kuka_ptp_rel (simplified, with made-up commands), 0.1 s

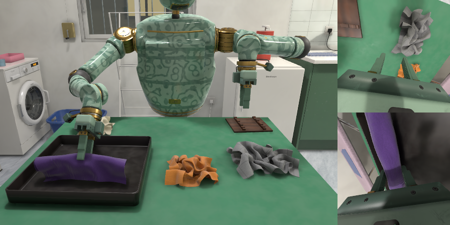R joints 63 35 -56 81 54 -74 -29, 693 -250 71, 66 0 -75, -75 -1 -66, 42. L joints 94 61 -80 122 118 -111 6, 457 267 173, 17 0 -99, 99 0 17, 46. Torso joints 283. Base. Camera 1364 59 479, -93 -7 -36, -7 100 -1

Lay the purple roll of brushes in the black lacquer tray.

R: PTP_REL {A1 0.18, A2 -0.62, A3 -0.12, A4 -1.47, A5 -0.30, A6 0.94, A7 -0.81}
R: GRIP(40.5)
